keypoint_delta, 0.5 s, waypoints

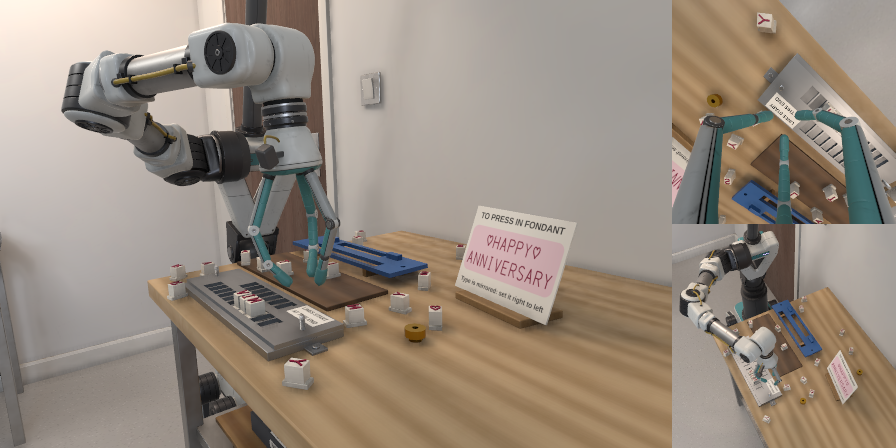R -50 189 630, 7 100 -1, -72 6 69, 39, tips 0 -26 200, 22 13 200, -22 13 199. Camera 268, -1 19 98, 100 4 0

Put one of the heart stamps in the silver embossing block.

R654522491578469517546505458t500500500i500500500m500500500
